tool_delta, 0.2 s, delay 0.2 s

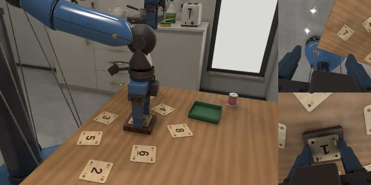R 6 340 540, 0 100 1, -28 1 -96, 59. L 48 139 839, 0 100 0, -17 0 -99, 94. Camera 1151, 0 44 90, 100 0 0

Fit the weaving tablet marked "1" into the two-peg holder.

R499500500500500500517 L500500500
